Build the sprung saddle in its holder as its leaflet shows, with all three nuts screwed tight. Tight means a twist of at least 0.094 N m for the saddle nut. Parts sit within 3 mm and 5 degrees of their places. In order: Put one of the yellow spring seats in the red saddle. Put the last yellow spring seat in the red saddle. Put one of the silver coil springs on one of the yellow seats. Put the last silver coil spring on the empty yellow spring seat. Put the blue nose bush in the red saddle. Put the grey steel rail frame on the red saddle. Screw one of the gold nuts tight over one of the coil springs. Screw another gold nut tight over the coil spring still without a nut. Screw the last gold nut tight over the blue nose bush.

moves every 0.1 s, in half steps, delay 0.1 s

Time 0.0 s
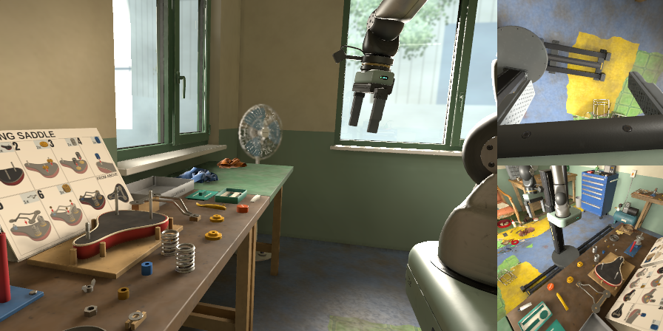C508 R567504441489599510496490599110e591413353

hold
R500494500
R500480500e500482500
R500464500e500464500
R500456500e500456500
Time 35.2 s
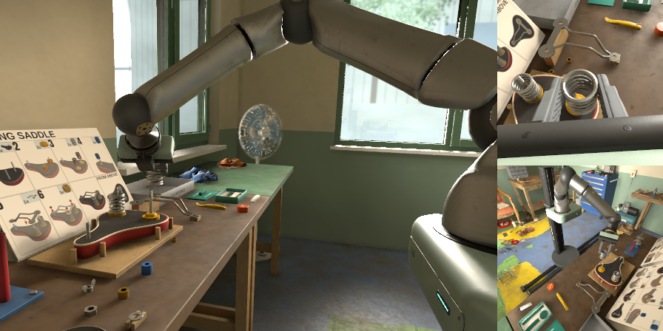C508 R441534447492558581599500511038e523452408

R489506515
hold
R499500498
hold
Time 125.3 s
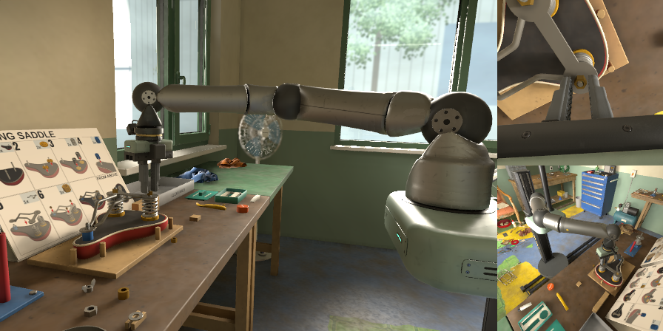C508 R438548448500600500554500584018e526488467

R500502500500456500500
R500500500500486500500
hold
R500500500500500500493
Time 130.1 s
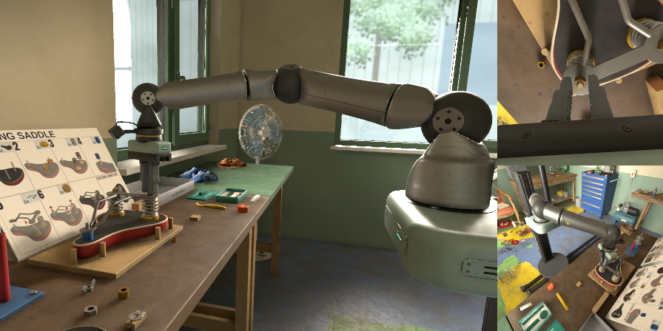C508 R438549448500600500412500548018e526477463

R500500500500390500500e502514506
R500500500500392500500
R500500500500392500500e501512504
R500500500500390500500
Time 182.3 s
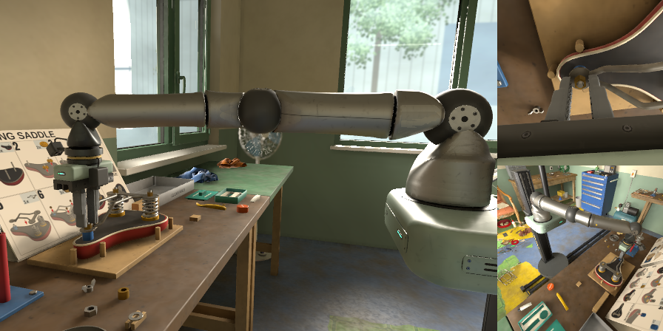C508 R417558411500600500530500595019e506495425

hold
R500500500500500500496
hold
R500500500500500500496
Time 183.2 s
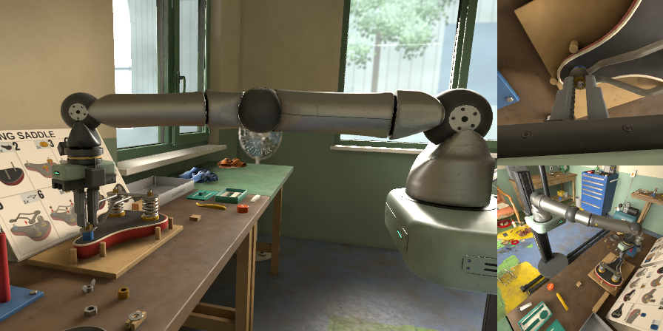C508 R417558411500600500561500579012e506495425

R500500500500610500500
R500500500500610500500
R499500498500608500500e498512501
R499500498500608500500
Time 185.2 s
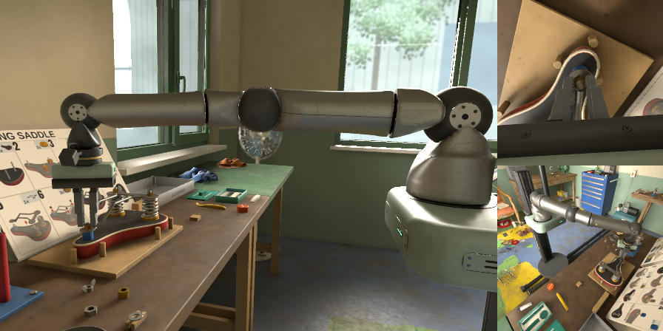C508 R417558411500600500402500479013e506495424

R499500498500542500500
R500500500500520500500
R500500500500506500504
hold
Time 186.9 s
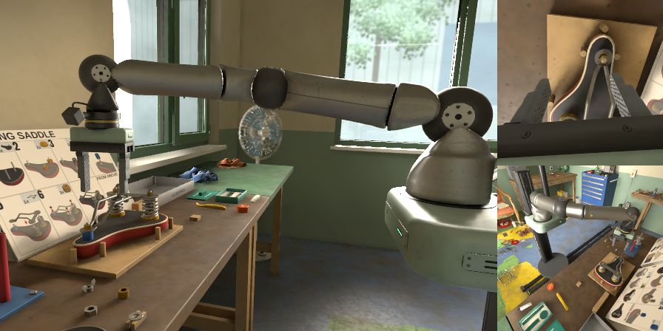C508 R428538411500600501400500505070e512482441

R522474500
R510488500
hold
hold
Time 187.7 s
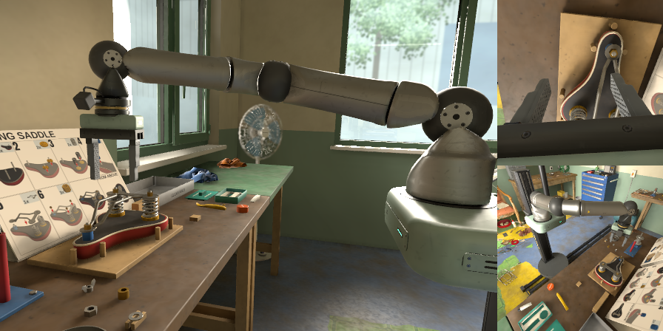C508 R432533411500600500400500505070e515477446

hold
hold
hold
hold
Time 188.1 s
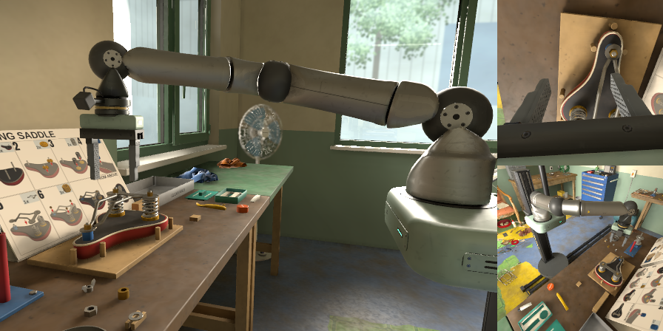C508 R432533411500600500400500505070e515477446

done
